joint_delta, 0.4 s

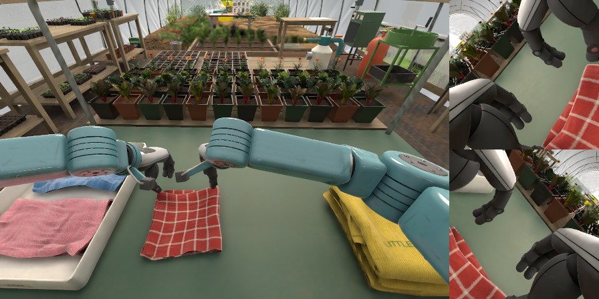R joints 89 13 -78 101 41 -85 66, 549 38 67, 3 1 -100, 96 29 3, 36, tips 15 21 124, 21 72 126, 4 72 125. L joints 104 52 -97 121 51 -62 63, 543 164 57, 4 -1 -100, -96 29 -4, 36, tips 15 -21 124, 21 -72 126, 4 -73 126. Torso joints 188. Base. Head 0 40. Camera 206 0 450, 77 0 -64, 0 -100 0

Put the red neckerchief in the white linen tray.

R500500500500500500500499t500500500m500500500 L497479504506491482522501t500500500i500500500m500500500 B500500500
